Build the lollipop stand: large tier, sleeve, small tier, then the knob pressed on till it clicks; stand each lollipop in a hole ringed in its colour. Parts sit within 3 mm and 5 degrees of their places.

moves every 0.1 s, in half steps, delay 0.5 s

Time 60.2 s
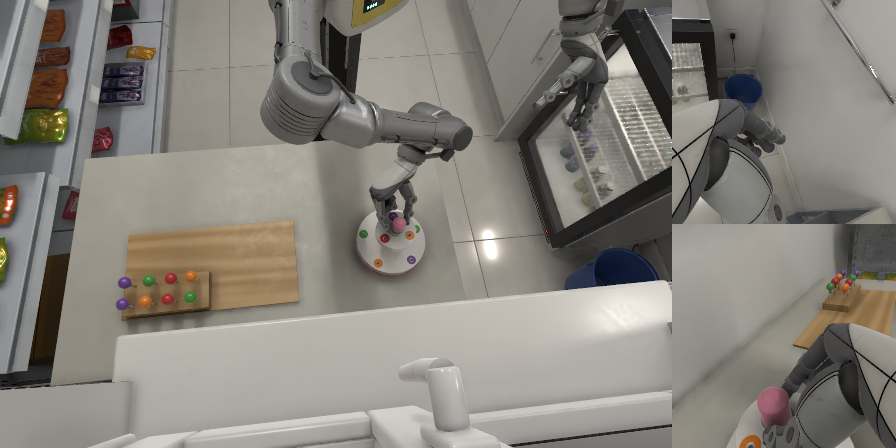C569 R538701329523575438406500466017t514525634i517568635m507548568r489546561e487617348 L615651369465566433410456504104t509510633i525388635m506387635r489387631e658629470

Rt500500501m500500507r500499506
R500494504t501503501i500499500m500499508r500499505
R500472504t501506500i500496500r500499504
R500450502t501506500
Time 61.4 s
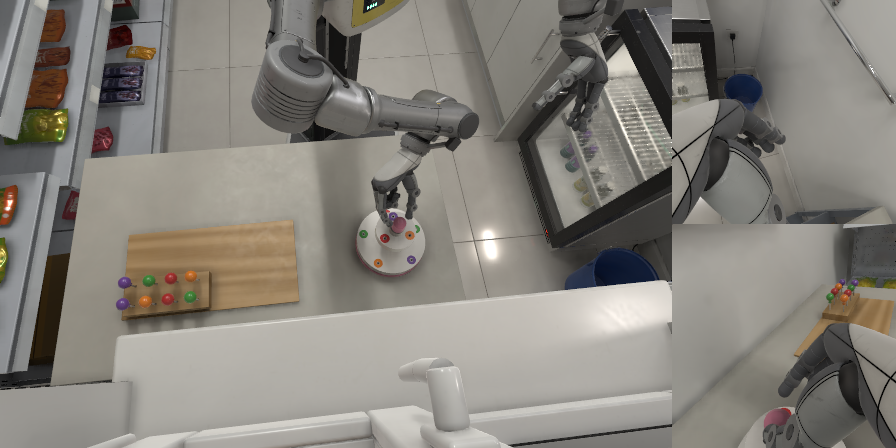C569 R539689329523575438406500465016t515528634i517573635m507547580r489544571e484608351 L615651369465566433410456504104t509510633i525388635m506387635r489387631e658629470

Rt501504500i500495500
R498504502i500495500
R500504502t500504500i500495500
R500504502t501503500i501495500
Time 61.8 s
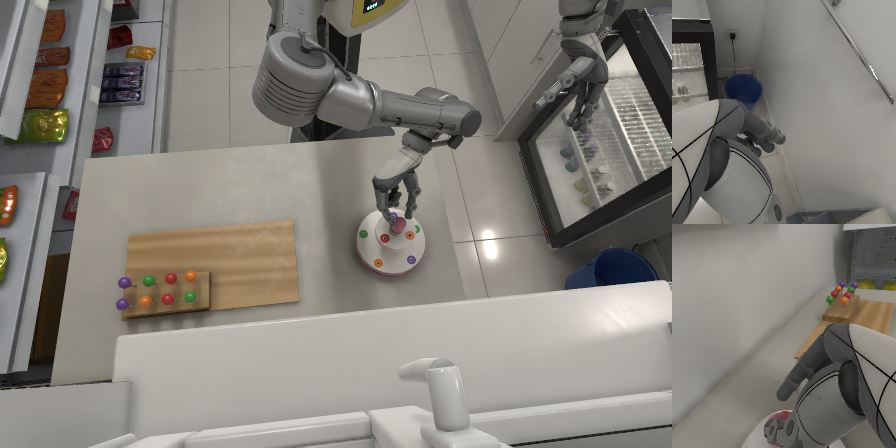C569 R539689329523575438406500465009t516533634i517569635m507547581r489544571e485607351 L615651369465566433410456504104t509510633i525388635m506387635r489387631e658629470

R500506502t501504500i501495500
R500510504t501504500i501495500
R500512504i500496500
R498514502i500497499
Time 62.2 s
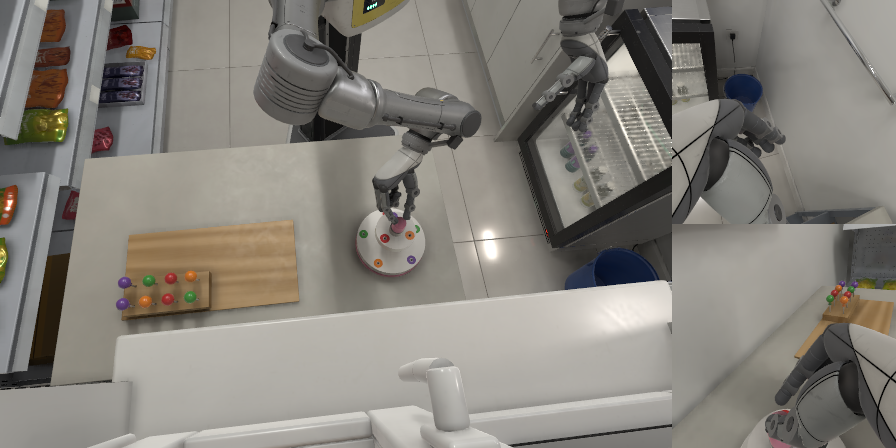C569 R539690329523575438406500466002t516537634i517563636m507547581r489544571e486608351 L615651369465566433410456504104t509510633i525388635m506387635r489387631e658629470

R498518502t501507498i501492497m500500498r500500498
R498520500t501507497i501493497m500500497
R498520500t501508497m500500497r500500497
Rt501508497m500500498
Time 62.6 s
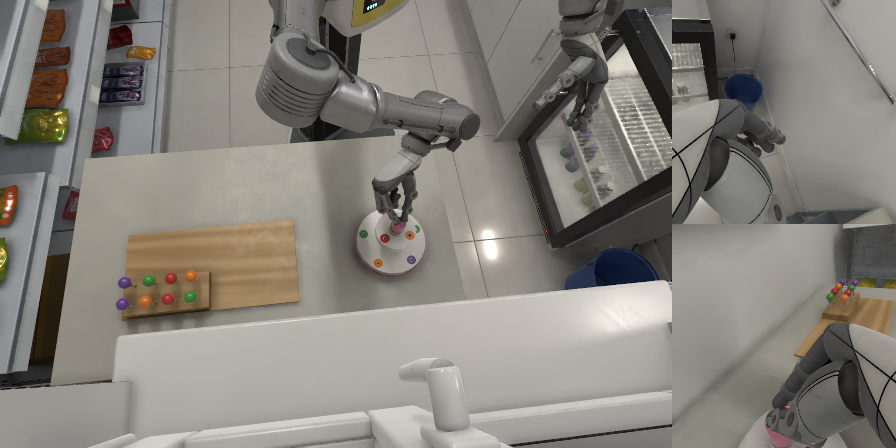C569 R539692329523575438406500466000t517540634i518558636m507547581r489544571e486609350 L615651369465566433410456504104t509510633i525388635m506387635r489387631e658629470

hold
hold
R500510500t501507498i500500499
R500498500t499496500i498514502m500500501r500500501
